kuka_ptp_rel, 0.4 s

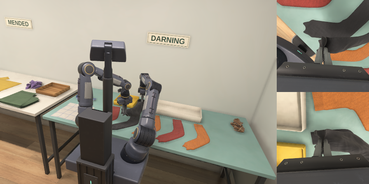R joints -19 56 5 47 -23 85 105, 608 -40 167, 1 0 -100, -98 -19 0, 4. L joints -37 22 -2 108 -17 64 91, 358 40 166, 0 0 -100, 72 -70 0, 4. Torso joints 455. Base. Camera -788 -362 861, 89 23 -40, 28 -96 8

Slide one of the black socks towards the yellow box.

R: PTP_REL {A1 0.92, A2 1.06, A3 -0.49, A4 3.63, A5 -0.05, A6 -4.76, A7 0.61}
R: GRIP(5.0)
L: PTP_REL {A1 0.92, A2 2.91, A3 -0.79, A4 2.93, A5 -0.99, A6 -6.01, A7 0.45}
L: GRIP(4.6)
